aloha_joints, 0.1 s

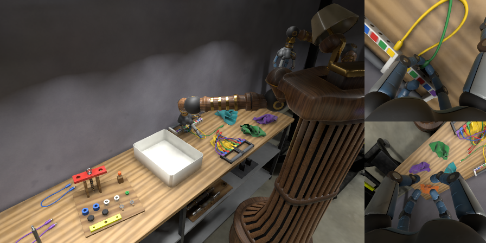R joints 47 107 -70 113 113 -101 36, 569 -154 525, 0 0 -100, 81 58 0, 44, tips 0 -32 178, 31 0 179, 0 31 178, -32 0 179. L joints 71 82 -116 83 98 -53 34, 658 525 22, 12 -24 -96, -89 -45 0, 163, tips 0 148 155, 15 1 178, 0 -34 132, -13 0 177. Torso joints 396. Base. Camera -901 1089 1170, 80 -26 -54, -28 -96 5
[1.247, 1.423, -2.033, 1.449, 1.716, -0.923, 0.598, 0.83, 0.000, 0.148, 0.155, 0.015, 0.001, 0.178, 0.000, -0.034, 0.132, -0.013, 0.000, 0.177, 0.821, 1.860, -1.218, 1.975, 1.977, -1.759, 0.625, 0.22, 0.000, -0.032, 0.178, 0.031, 0.000, 0.179, 0.000, 0.031, 0.178, -0.032, 0.000, 0.179, 0.396, 0.000, 0.000, 0.000]

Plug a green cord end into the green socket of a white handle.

[1.243, 1.420, -2.030, 1.438, 1.718, -0.926, 0.591, 0.83, 0.000, 0.148, 0.155, -0.001, 0.000, 0.169, 0.000, -0.034, 0.133, 0.003, 0.000, 0.167, 0.821, 1.860, -1.218, 1.975, 1.977, -1.759, 0.625, 0.22, 0.000, -0.032, 0.178, 0.031, 0.000, 0.179, 0.000, 0.031, 0.178, -0.032, 0.000, 0.179, 0.396, 0.000, 0.000, 0.000]
